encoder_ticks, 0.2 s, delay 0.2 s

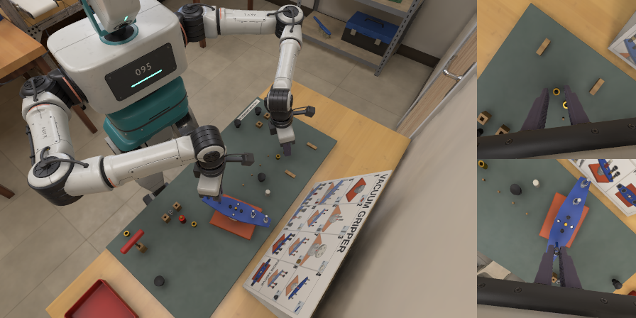R joints 99 15 -91 81 -82 93 25, 492 -39 144, 0 0 -100, 65 -76 0, 12. L joints 91 51 -99 105 -103 86 -69, 481 282 45, 12 17 -98, 82 -58 0, 32. Torso joints 336. Base. Camera 774 -196 863, -39 33 -86, 67 74 -2
3170,2222,1015,2967,1115,3104,2337,12,3082,2624,922,3246,874,3027,1261,32,336,0,0,2048

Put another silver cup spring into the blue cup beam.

3160,2225,1009,2973,1106,3094,2339,0,3082,2623,922,3246,874,3027,1261,32,336,0,0,2048
